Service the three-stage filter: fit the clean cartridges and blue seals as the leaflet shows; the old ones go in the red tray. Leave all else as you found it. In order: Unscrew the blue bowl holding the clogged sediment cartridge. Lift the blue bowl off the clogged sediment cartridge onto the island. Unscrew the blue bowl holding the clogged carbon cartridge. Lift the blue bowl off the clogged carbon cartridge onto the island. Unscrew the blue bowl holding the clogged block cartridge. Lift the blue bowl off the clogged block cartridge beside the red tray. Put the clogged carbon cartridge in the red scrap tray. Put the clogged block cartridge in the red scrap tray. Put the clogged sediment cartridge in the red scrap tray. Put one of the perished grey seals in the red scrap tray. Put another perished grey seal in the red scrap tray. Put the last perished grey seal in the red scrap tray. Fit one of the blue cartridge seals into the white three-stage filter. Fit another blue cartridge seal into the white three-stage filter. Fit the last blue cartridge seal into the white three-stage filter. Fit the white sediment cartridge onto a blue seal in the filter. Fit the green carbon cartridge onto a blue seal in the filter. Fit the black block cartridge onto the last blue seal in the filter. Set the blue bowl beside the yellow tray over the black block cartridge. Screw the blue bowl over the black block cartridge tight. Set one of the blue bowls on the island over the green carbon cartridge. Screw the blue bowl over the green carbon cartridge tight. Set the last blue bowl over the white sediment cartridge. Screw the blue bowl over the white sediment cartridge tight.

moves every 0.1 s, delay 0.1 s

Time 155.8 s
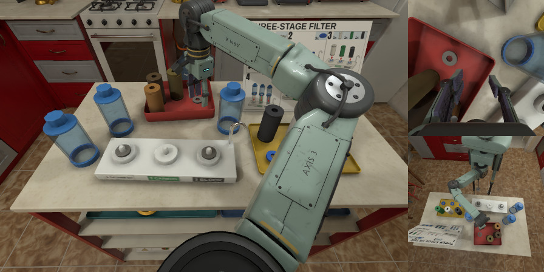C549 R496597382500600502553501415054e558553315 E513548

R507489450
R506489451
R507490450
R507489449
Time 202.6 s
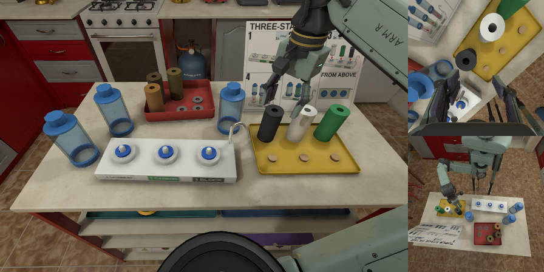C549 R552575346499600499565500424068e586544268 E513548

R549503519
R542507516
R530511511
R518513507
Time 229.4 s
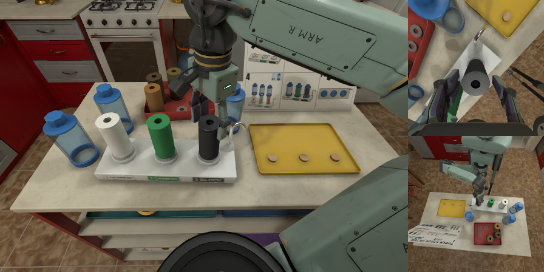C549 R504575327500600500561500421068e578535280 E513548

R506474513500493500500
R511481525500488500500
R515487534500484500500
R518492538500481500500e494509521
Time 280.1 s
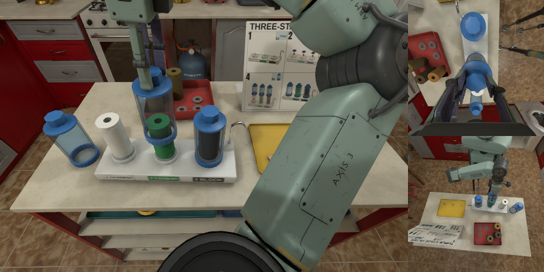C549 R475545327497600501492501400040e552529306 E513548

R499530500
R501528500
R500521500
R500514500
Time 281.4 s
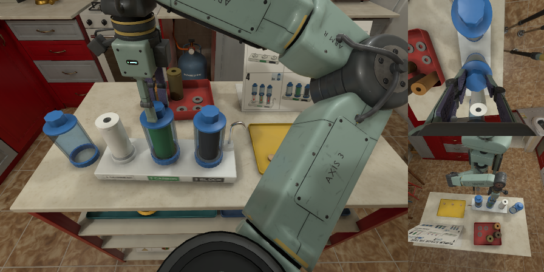C549 R474565328500600500492500400040e556537309 E513548

R499500500500542500500e502480484
R499500500500551500500e500489491
R499500500500554500500e499497498
R499500500500555500500e499500501
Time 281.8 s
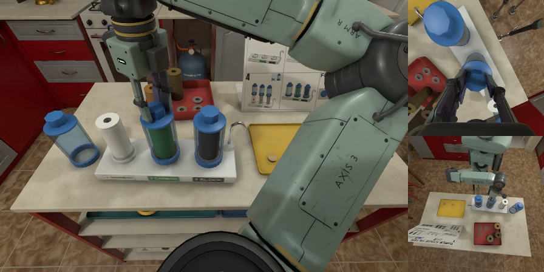C549 R474565328499600500439500421040e557531304 E513548

R499500500500555500500e499502503
R499500500500556500500e499502502
R499500500500554500500e500497498
R499500500500554500500e500498499
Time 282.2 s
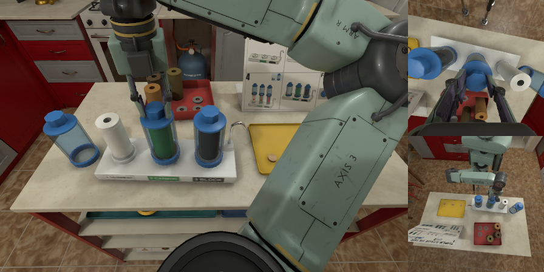C549 R473565328500600501400500491040e556531305 E513548

R499500500500556500500e500500500
R499500500500555501500e500502501
R499500500500557501500e500503502
R499500500500553501500e500494495
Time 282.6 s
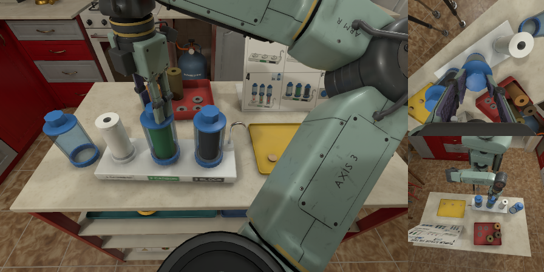C549 R473565328500600501425500566040e556531304 E513548

R500500500500547501500
R500500500500535501500e501488489
R500500500500520500500
hold
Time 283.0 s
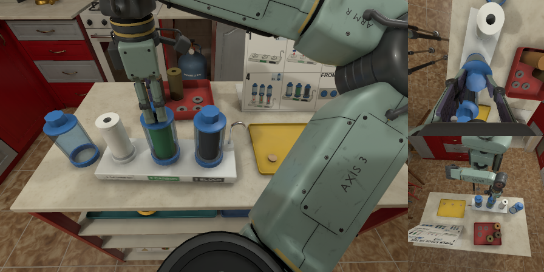C549 R474565328500600500483500599040e556527301 E513548

R499500500500501500500
hold
R500500500500500500510
hold
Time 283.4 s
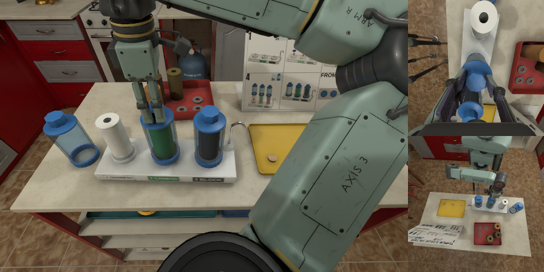C549 R473565328500600500489500599040e556526300 E513548

hold
hold
hold
hold
R500500500500497500500
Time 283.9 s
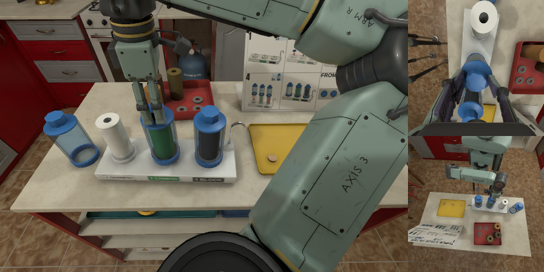C549 R473565328500600500489500599050e556526300 E513548

R500500500500479500500e500516513
R500500500500459500500
R500501501500450500500
R500500500500448500500
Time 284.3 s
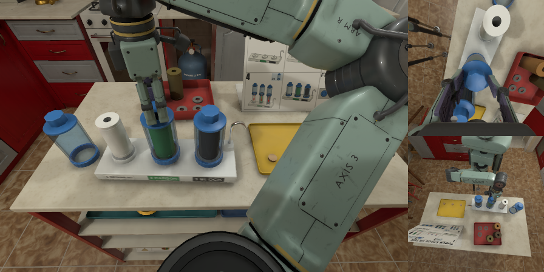C549 R473565328500600500459500591050e556532305 E513548

R500500499500448500500e496518515
R500501500500449500500e498507506
R500500500500449500500e499502502
R500500500500447500500e499502502
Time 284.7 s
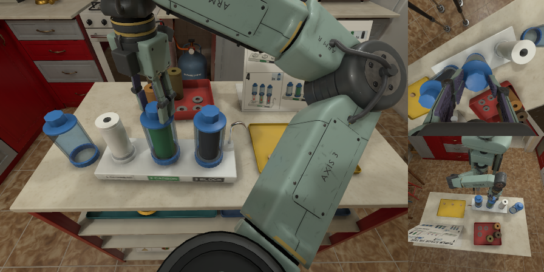C549 R474565328500600500407500537050e555540311 E513548

R500500500501447500500e500500500
R500500500501448500500e501498498
R500500500500448500500e500500500
R500500500500448500500e499502502
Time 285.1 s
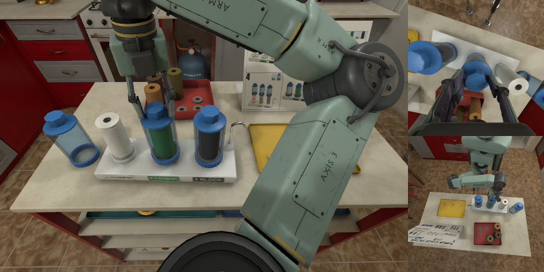C549 R474565328500600501408500461050e555540312 E513548

R500500500500448500500e500500500
R500500500500448500500e500498499
R500500500500447500500e499500501
R500500500500448500500e499502502
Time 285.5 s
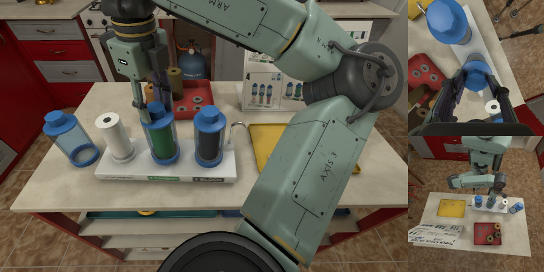C549 R474565328500600500462500407050e555540312 E513548

R500500500500447500500e500500500
R500500500500447500500e500498499
R500500500500447500500e499500500
R500500500500447500500e499501501
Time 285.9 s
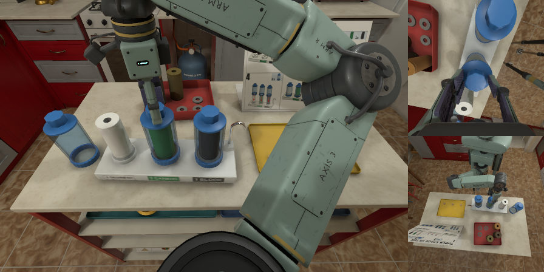C549 R474565328500600499538500407050e555540312 E513548

R500500500500448500500e500499499
R500500500500447500500e501494496
R500500500500447500500e501496497
R500500500500448500500e500500500
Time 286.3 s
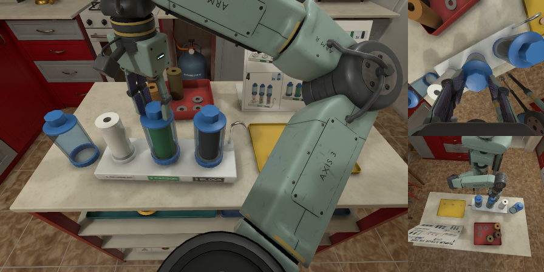C549 R473565328500600499592499461050e555539312 E513548

R500500500500448500500e500502502
R500500500500447500500e500500500
R500500500500448500500e501499499
R500500500500451500500e500503502
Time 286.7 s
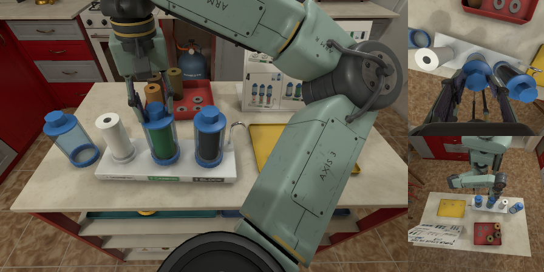C549 R474565328500600499596500528050e555540312 E513548

R500500500500470500500
hold
hold
hold
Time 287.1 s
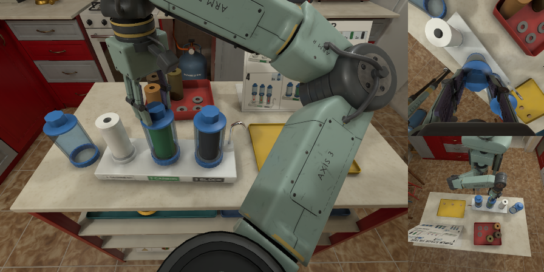C549 R474565328500600500566500575050e554541313 E513548

R500500500500500500480
hold
hold
hold
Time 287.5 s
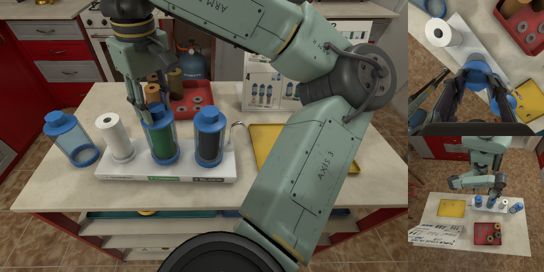C549 R474565328501600500566500575042e554541313 E513548

hold
hold
hold
hold
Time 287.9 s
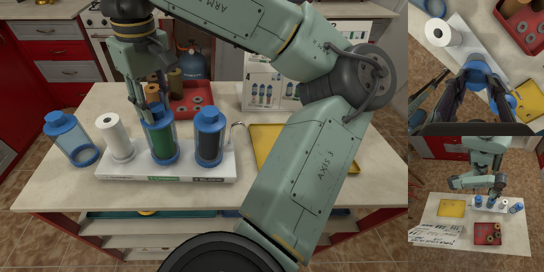C549 R474565328501600500566500575041e554541313 E513548

R500500500500507500500
R500500500500521500500
R500500500500535500500e505479483
R500500500500547500500
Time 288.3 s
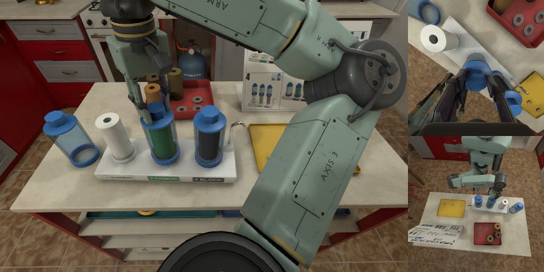C549 R474565328501600500580500560040e555539311 E513548

R500500500500553500500e503480483
R500500500500554500500e501495495
R500500500500555500500e500500499
R500500500500555500500e500497497
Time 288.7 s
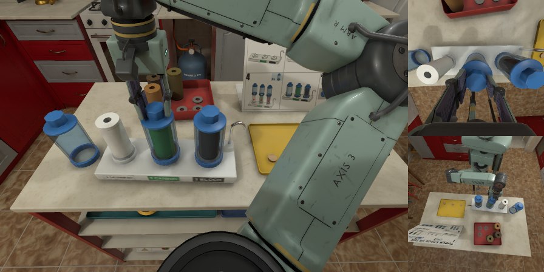C549 R474565328500600499599500487040e556532305 E513548

R500500500500555500500e500498499
R500500500500556500500e500501501
R500500500500556500500e500502502
R500500500500554500500e500499499
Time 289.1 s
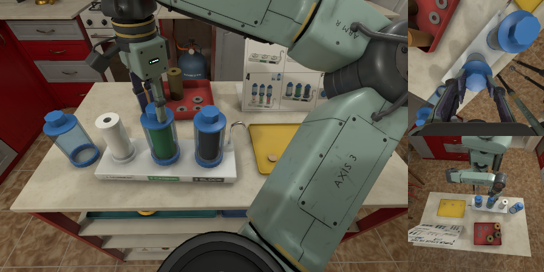C549 R474565328500600500558500418040e557531305 E513548

R500500500500555500500e500500500
R500500500500556500500e500500499
R500500500500556500500e500501501
R500500500500556500500e500501501
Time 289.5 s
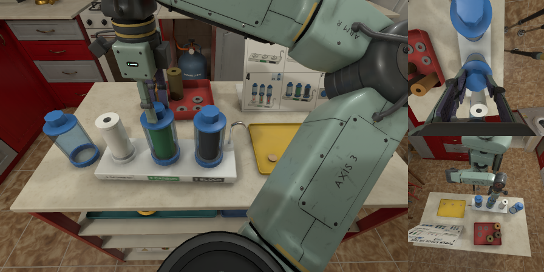C549 R474565328500600500480500402040e557531304 E513548

R500500500500555500500e500501501
R500500500500556500500e500499499
R500500500500555500500e500500500
R500500500500556500500e500499499
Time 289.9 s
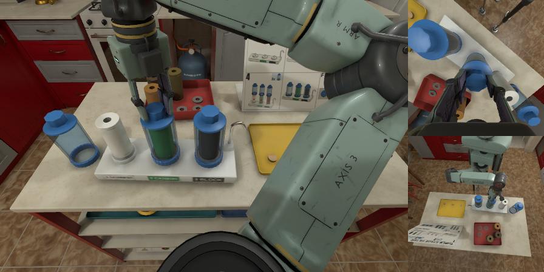C549 R474566328500600500415500448040e557531305 E513548

R500500500500556500500e500499499
R500500500500555500500e500499499
R500500500500555500500e500502502
R500500500500555500500e500501501
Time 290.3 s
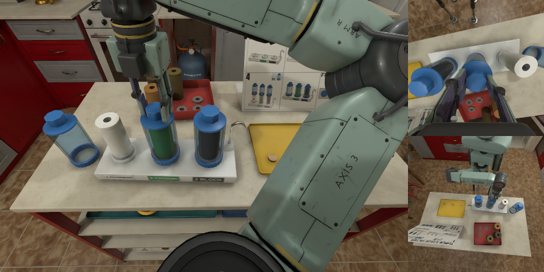C549 R474565328500600500404500527040e557531304 E513548

R500500500500555500500e500502502
R500500500500555500500e500498498
R500500500500550500500
R500500500500543500500e501489490
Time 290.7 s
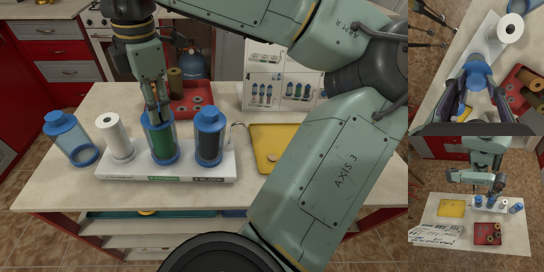C549 R474566328501600500453500588040e556531304 E513548

R500500500500529500500e500500500
R500500500500513500500
hold
hold
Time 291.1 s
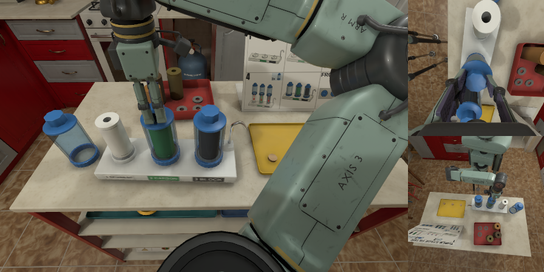C549 R474566328501600500486500599040e556529302 E513548

R500500500500500500510
hold
hold
hold
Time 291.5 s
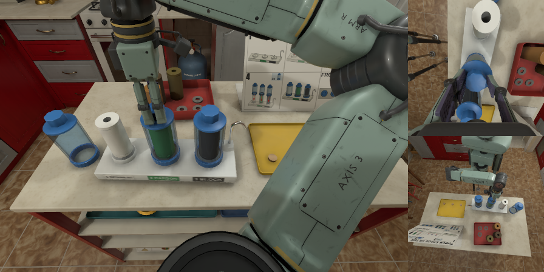C549 R474566328501600500486500599048e556528302 E513548

R500500500500496500500
R500500500500478500500
R500500500500459500500e498525522
R499500500500449500500
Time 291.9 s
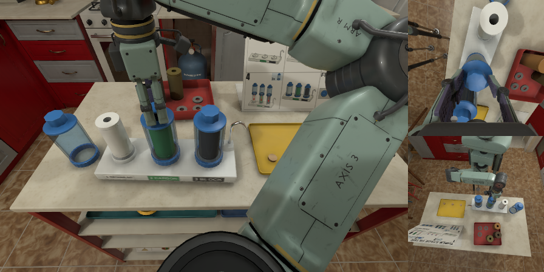C549 R474565328500600500464500593050e556530304 E513548

R499500500500448500500e496521517
R500500500500448500500e498511508
R500500500500447500500e500505503
R500500500500447500500e500500500
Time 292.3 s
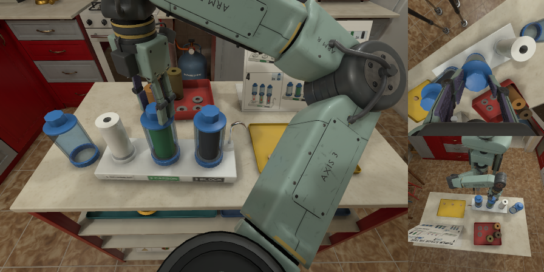C549 R473565328500600500414500551050e555540312 E513548

R500500500500448500500e501499499
R500500500500447500500e500501501
R500500500500447500500e500502501
R500500500500447500500e500499499
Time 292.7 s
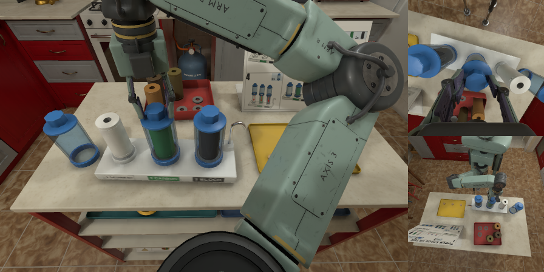C549 R473566328500600500406500466050e555540312 E513548

R500500500500448500500e501498498
R500500500500448500500e500501501
R500500500500447500500e500502502
R500500500500447500500e500500500
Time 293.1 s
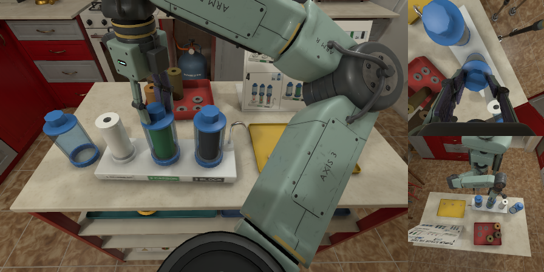C549 R473566328500600500457500410050e555540312 E513548

R500500500500447500500e501499499
R500500500500448500500e500500500
R500500500500448500500e500502501
R500500500500448500500e500500500
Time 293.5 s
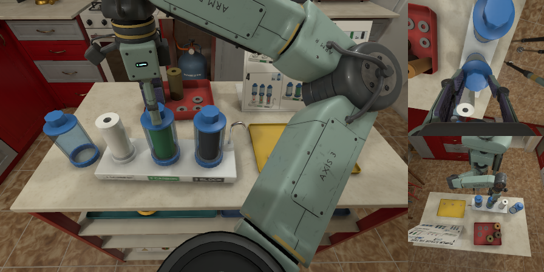C549 R473566328500600499525499403050e555540312 E513548

R500500500500447500500e501499499
R500500500500447500500e500500500
R500500500500448500500e500502501
R500500500500448500500e500500500
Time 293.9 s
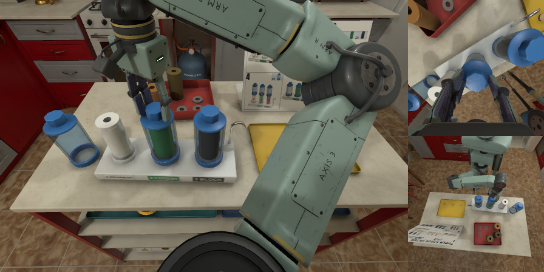C549 R473566328500600500590500457050e555540312 E513548

R500500500500448500500e500498499
R500500500500448500500e500500500
R500500500500447500500e501498499
R500500500500447500500e501498499
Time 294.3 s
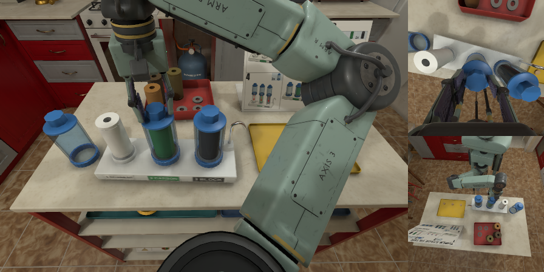C549 R473566328500600500594500533050e555540312 E513548

R500500500500451500500
R500500500500468500500e497510507
hold
hold
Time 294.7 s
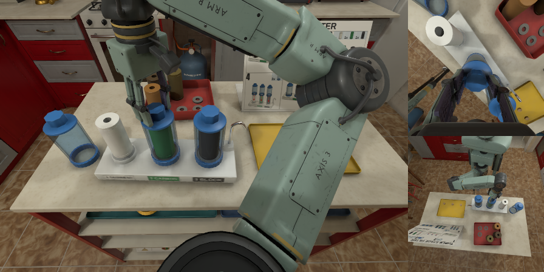C549 R474566328500600500562500579050e554543314 E513548

hold
R500500501500500500480
hold
R500500500
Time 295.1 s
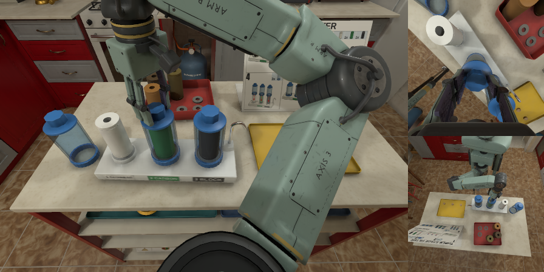C549 R474565328500600500562500579046e554542314 E513548

hold
hold
hold
hold
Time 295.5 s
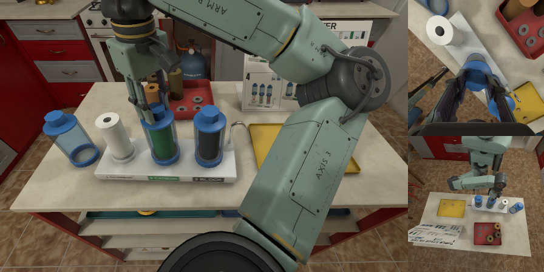C549 R474565328500600500562500579040e554543314 E513548

hold
R500500500500502500500
R500500500500514500500
R500500500500528500500
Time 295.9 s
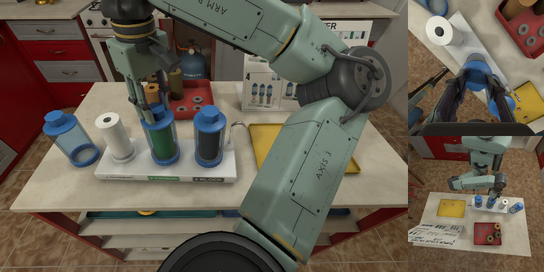C549 R474565328500600500564500577040e554542314 E513548

R500501499500542500500
R500501499500551500500
R500501500500556500500e503480483
R500501500500556500500e501490492
